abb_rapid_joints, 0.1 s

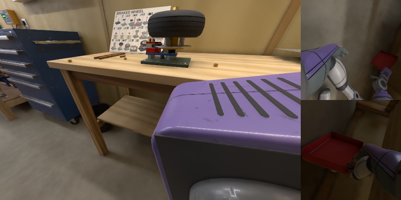R joints 34 7 43 44 63 40 -105, 171 -612 168, -52 -79 -32, 83 -55 0, 0, tips 15 40 124, 24 51 126, 4 52 124, -11 43 56. L joints 63 -3 -29 50 63 -76 45, 400 -128 248, -66 -75 0, -26 22 94, 96, tips 15 26 115, 22 -118 116, 4 -119 117, -12 -120 113. Torso joints 18. Base. Head -69 31. Camera 239 -84 910, 31 -79 -52, -93 -36 0
T_ROB_R: MoveAbsJ [33.6,7.3,43.4,44.3,63.4,40.3,-104.7], vmax, fine, tool0;
T_ROB_R: g_MoveTo 0.0;
T_ROB_R: Set_thumb [14.5,40.1,124.5];
T_ROB_R: Set_index [24.4,51.5,126.1];
T_ROB_R: Set_middle [4.2,52.1,123.9];
T_ROB_R: Set_ring [-10.7,42.9,56.1];
T_ROB_L: MoveAbsJ [62.9,-3.1,-29.1,50.5,63.0,-76.4,44.8], vmax, fine, tool0;
T_ROB_L: g_MoveTo 96.0;
T_ROB_L: Set_thumb [15.0,25.5,115.1];
T_ROB_L: Set_index [21.6,-118.4,115.9];
T_ROB_L: Set_middle [3.7,-119.3,117.0];
T_ROB_L: Set_ring [-12.3,-119.9,113.5];
Set_torso [17.6];
Set_base [0.0,0.0,0.0];
Set_head [-68.7,31.5];

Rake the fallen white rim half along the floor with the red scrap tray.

T_ROB_R: MoveAbsJ [33.6,7.3,43.3,44.3,63.4,40.1,-104.7], vmax, fine, tool0;
T_ROB_R: Set_thumb [20.3,76.4,104.8];
T_ROB_R: Set_index [17.8,30.7,115.9];
T_ROB_R: Set_middle [5.2,38.9,116.0];
T_ROB_R: Set_ring [-10.8,42.9,56.1];
T_ROB_L: Set_thumb [14.3,26.6,114.6];
T_ROB_L: Set_index [21.5,-118.3,115.5];
Set_base [0.0,31.9,0.1];
